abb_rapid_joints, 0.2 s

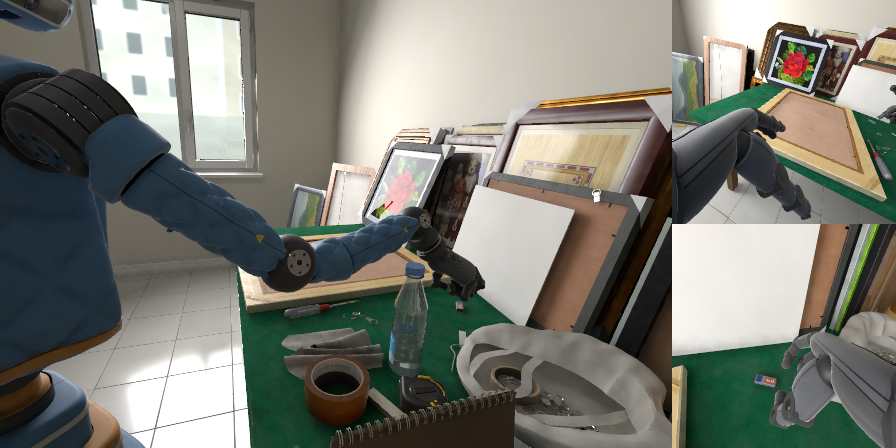R joints 41 34 10 58 -3 -68 76, 598 -669 54, 40 5 -91, 0 -100 -6, 19, tips 17 21 108, 26 71 109, 6 44 75, -13 40 67. L joints 15 17 -24 132 33 -72 53, 432 24 156, -4 -74 -67, -100 8 -3, 96, tips 17 13 122, 29 -106 123, 6 -107 125, -18 -107 121. Torso joints 322. Camera -163 -719 403, 87 42 -26, 45 -89 4
T_ROB_R: MoveAbsJ [41.3,34.1,10.3,58.3,-2.5,-67.8,76.1], vmax, fine, tool0;
T_ROB_R: g_MoveTo 19.2;
T_ROB_R: Set_thumb [16.8,21.5,107.7];
T_ROB_R: Set_index [26.1,70.5,108.6];
T_ROB_R: Set_middle [5.6,43.9,75.0];
T_ROB_R: Set_ring [-13.1,40.1,66.7];
T_ROB_L: MoveAbsJ [15.3,16.9,-24.1,131.9,33.0,-71.9,52.9], vmax, fine, tool0;
T_ROB_L: g_MoveTo 96.0;
T_ROB_L: Set_thumb [16.8,12.6,122.0];
T_ROB_L: Set_index [29.1,-105.9,123.5];
T_ROB_L: Set_middle [5.6,-106.9,124.6];
T_ROB_L: Set_ring [-18.0,-107.0,121.0];
Set_torso [321.7];

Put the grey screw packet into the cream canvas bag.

T_ROB_R: MoveAbsJ [41.0,33.5,12.6,61.6,-3.2,-70.0,74.6], vmax, fine, tool0;
T_ROB_R: g_MoveTo 19.5;
T_ROB_R: Set_thumb [16.7,21.9,106.9];
T_ROB_R: Set_index [25.7,70.7,108.6];
T_ROB_R: Set_middle [5.6,43.9,75.3];
T_ROB_R: Set_ring [-13.1,40.1,66.8];
T_ROB_L: MoveAbsJ [16.4,16.9,-24.1,133.6,32.8,-73.5,54.1], vmax, fine, tool0;
Set_torso [304.6];
